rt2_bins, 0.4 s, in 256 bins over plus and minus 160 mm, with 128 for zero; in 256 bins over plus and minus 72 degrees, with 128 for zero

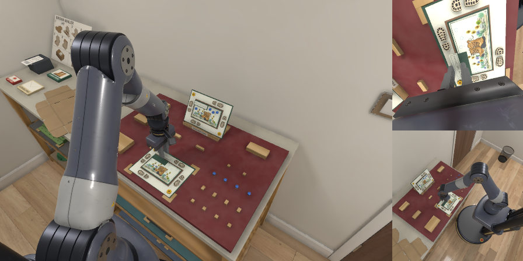R 472 184 61, 1 0 -100, -100 1 -1, 17. Base. Camera 61 -285 764, 58 43 -69, 59 -81 -1

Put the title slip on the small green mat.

0 116 135 120 128 128 128 225 128 128 128
